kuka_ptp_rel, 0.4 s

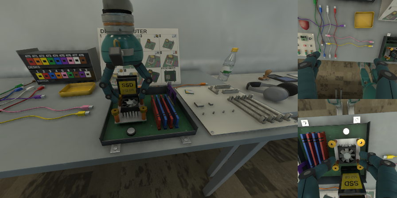R joints 95 31 -78 92 86 -84 -9, 446 10 90, 1 -1 -100, 1 100 -1, 57, tips 0 -37 145, 12 36 146, -12 36 146. L joints 98 77 -62 80 -81 107 -62, 511 372 313, 0 1 -100, 0 -100 -1, 126, tips 0 75 145, 12 -74 147, -12 -74 147. Torso joints 467. Base. Head -8 33. Camera 196 -13 235, 83 -12 -54, -14 -99 0

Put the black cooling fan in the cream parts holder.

R: PTP_REL {A1 -1.70, A2 -0.75, A3 -1.00, A4 -0.79, A5 -1.76, A6 1.39, A7 -0.26}
R: GRIP(48.7)
R: SET_thumb({thumb_x 0.0, thumb_y 4.6, thumb_z -0.3})
R: SET_index({index_x 0.0, index_y -4.9, index_z 0.0})
R: SET_middle({middle_x 0.0, middle_y -4.9, middle_z 0.0})
